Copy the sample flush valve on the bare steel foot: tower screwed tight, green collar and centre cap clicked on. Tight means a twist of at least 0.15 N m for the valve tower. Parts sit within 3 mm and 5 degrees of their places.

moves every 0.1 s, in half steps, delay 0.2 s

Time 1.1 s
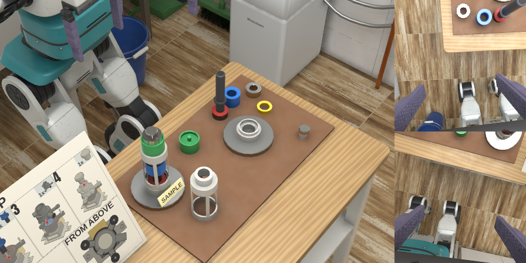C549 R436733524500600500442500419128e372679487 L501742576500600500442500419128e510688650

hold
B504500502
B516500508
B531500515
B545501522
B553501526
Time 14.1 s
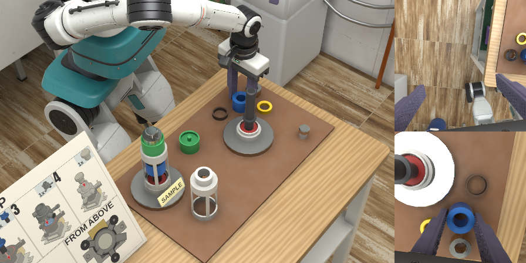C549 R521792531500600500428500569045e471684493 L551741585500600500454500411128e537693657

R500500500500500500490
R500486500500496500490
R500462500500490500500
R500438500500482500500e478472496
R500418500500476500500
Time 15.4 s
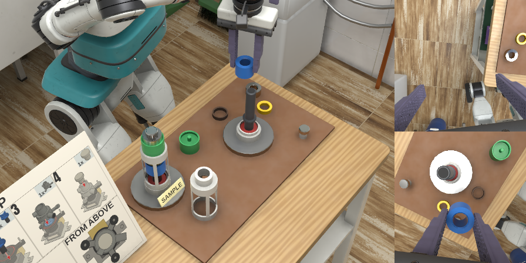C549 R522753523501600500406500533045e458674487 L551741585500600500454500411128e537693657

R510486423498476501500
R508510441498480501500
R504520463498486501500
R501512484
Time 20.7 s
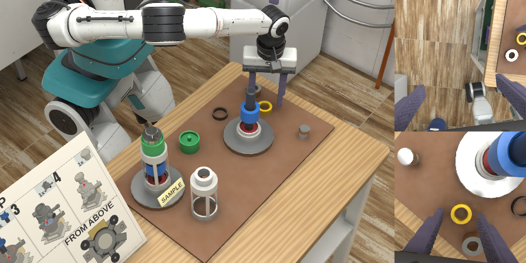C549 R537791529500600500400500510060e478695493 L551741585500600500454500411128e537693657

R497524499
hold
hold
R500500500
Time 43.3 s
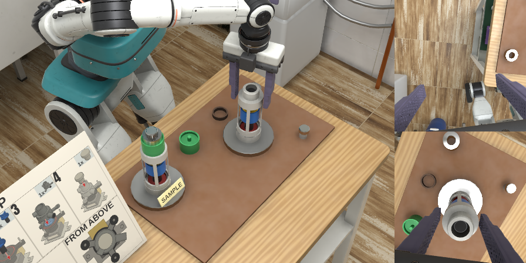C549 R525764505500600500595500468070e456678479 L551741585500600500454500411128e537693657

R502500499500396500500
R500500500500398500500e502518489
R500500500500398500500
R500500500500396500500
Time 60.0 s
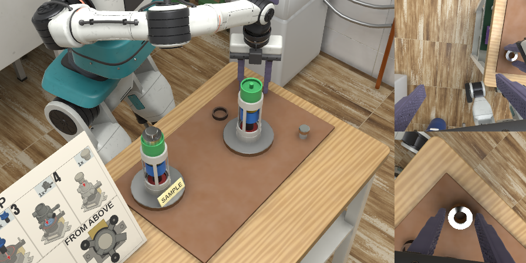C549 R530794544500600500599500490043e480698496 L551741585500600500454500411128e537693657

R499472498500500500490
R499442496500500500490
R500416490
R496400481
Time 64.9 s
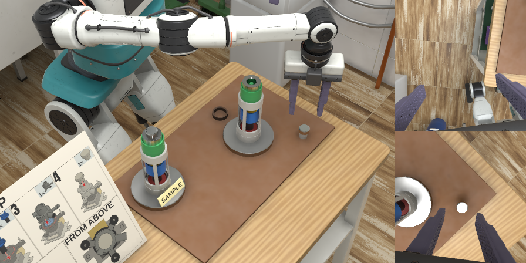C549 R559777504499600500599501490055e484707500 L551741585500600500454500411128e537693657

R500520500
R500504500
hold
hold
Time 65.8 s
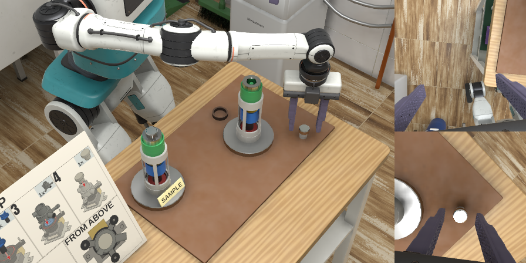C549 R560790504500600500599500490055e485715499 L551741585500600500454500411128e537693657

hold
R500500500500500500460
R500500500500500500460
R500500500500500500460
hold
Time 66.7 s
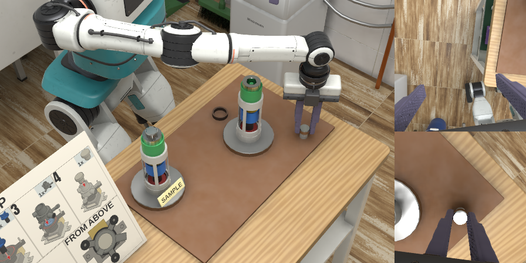C549 R560791504500600500599500490025e485715499 L551741585500600500454500411128e537693657

R500448500
R497424499
R496410501
R493402500
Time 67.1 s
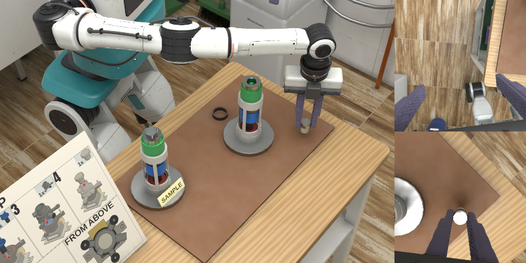C549 R560783504500600500599500490025e485712500 L551741585500600500454500411128e537693657

R488402501
R483404500
R476406500
R466410499
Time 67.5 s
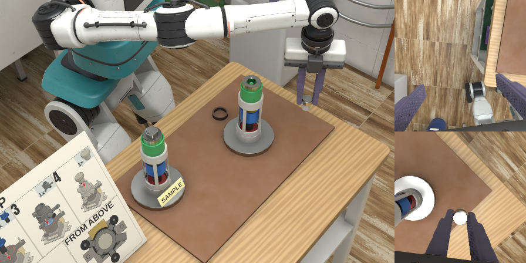C549 R558762504500600500599500490025e483702501 L551741585500600500454500411128e537693657

R454416500e462438473
R437430500
R421448501
R410474499
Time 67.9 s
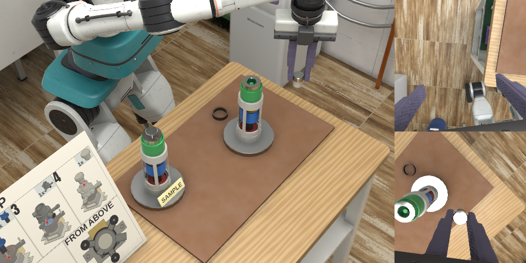C549 R550743504501600500599499490025e477690497 L551741585500600500454500411128e537693657

R408496500
R421508501
R441512502
R470510502
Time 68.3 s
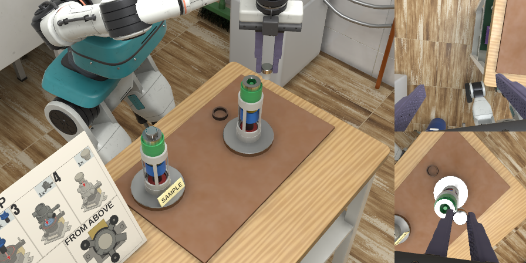C549 R531738504501600500599499490025e461681482 L551741585500600500454500411128e537693657

R491506501
hold
hold
R499504498
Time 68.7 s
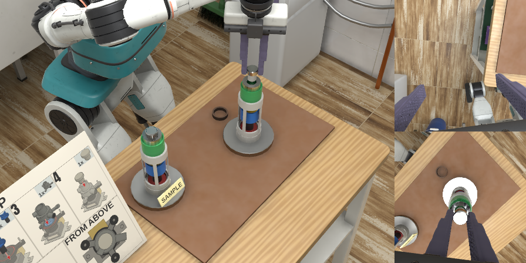C549 R525740504500600500599500490025e455680477 L551741585500600500454500411128e537693657

R501508497
R501510497
R499512498
R500512500
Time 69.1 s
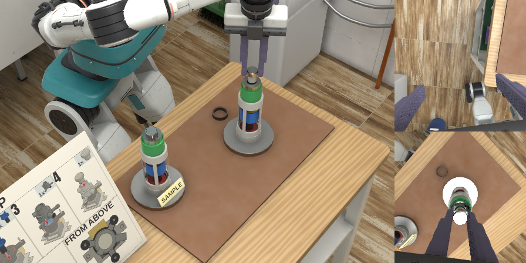C549 R525741504500600500599500490025e455680477 L551741585500600500454500411128e537693657

R500512500
R500508500
R500506500
hold
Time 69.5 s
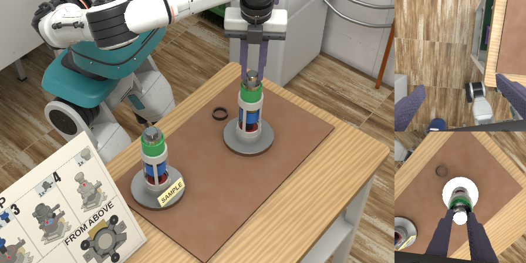C549 R525743504500600500599500490025e455681476 L551741585500600500454500411128e537693657

hold
hold
R500504500
R500510500
R500516500
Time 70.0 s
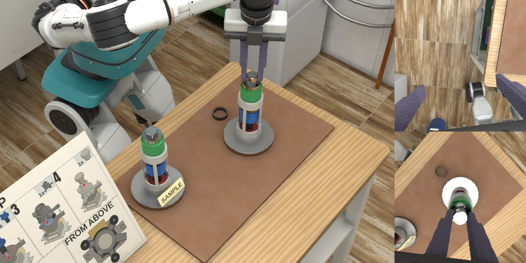C549 R525744504500600500599500490025e455681476 L551741585500600500454500411128e537693657

R500518500
R500518500
R500522500
hold
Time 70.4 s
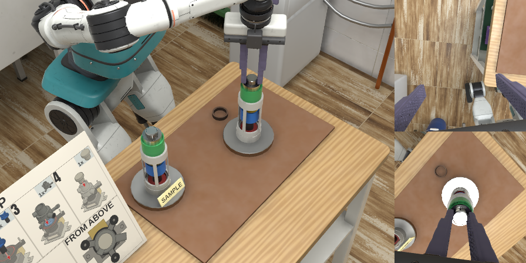C549 R525746504500600500599500490025e455682475 L551741585500600500454500411128e537693657

hold
R500508500
R500498500
R500496500
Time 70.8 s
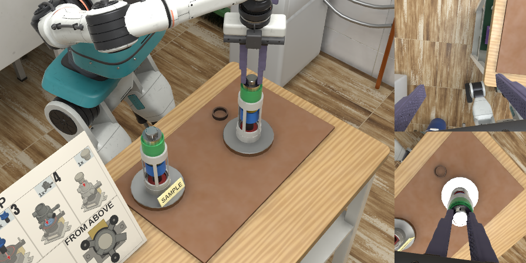C549 R525746504501600500599499490025e455682475 L550741585500600500454500411128e537693657

R500494500
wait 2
R500494500500500500540
R500494500500500500540
R500494500500500500540
R500494500499500498540
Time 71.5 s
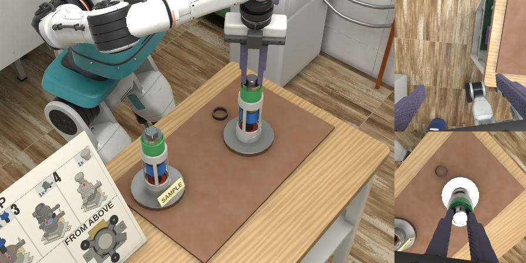C549 R525746504500600500599500490025e455682475 L551741585500600500454500411128e537693657

R498500501500500500534
hold
hold
hold
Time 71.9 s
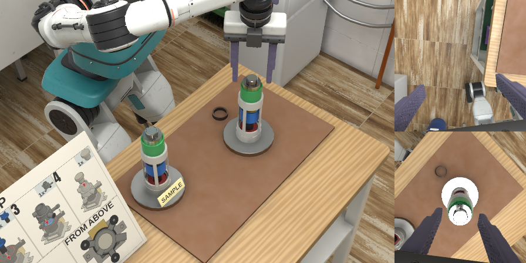C549 R525745504500600500599500490065e455682476 L551741585500600500454500411128e537693657

R501498497
R499480491
R498464480
R498470451
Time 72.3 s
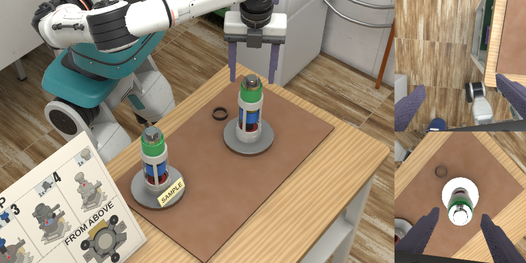C549 R525745504500600500599500490076e455682475 L551741585500600500454500411128e537693657

R496486420
R495500404e478508479
R494506407
R495506426
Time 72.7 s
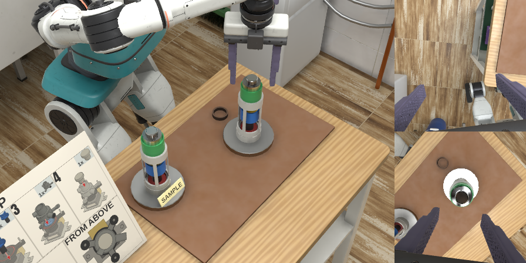C549 R524740493500600501599500490076e452682473 L551741585500600500454500411128e537693657

R496508445
R498506470
R500502490
hold
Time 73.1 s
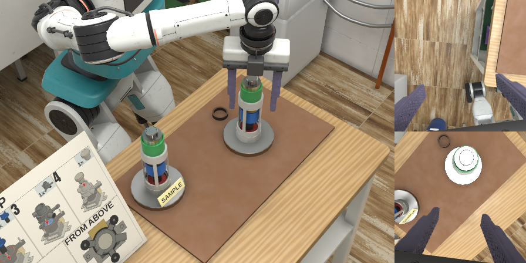C549 R523741477500600501599500490076e449685470 L551741585500600500454500411128e537693657

hold
R500500500
hold
hold
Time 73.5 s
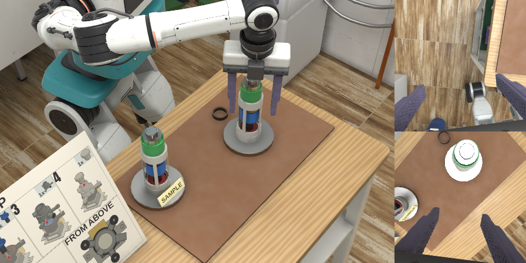C549 R523741476500600501599500490076e449685469 L551741585500600500454500411128e537693657

hold
hold
hold
hold
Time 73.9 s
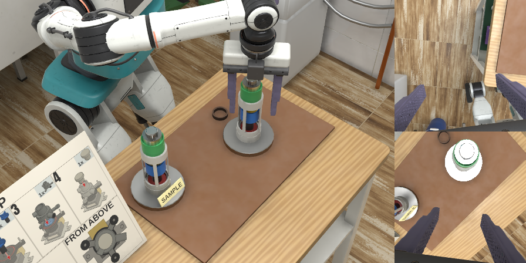C549 R523741475500600500599500490076e449685469 L551741585500600500454500411128e537693657

hold
hold
hold
hold
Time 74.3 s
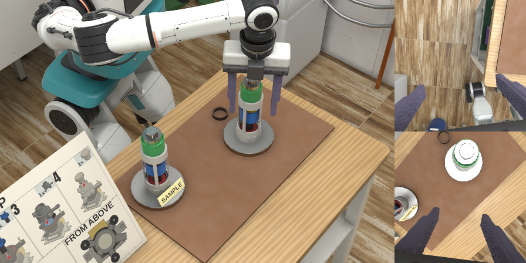C549 R523741476500600500599500490076e449685469 L551741585500600500454500411128e537693657

done
